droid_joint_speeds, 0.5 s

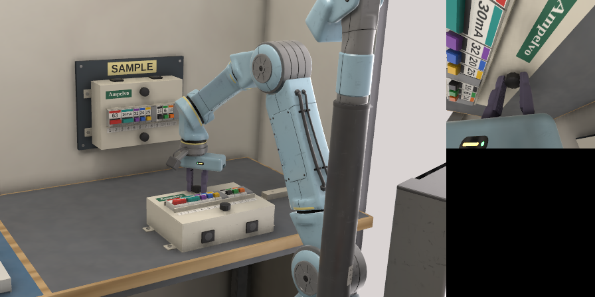R joints 10 19 -1 105 -17 66 35, 512 -85 84, 0 0 -100, 90 44 0, 24. Torso joints 393. Base. Camera -511 980 621, 63 -72 -28, -75 -66 4

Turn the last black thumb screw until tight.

[-0.28, 0.02, -0.42, -0.01, 0.16, 0.01, 1.67, 0.74, 0.000, 0.000, 0.000, 0.000]
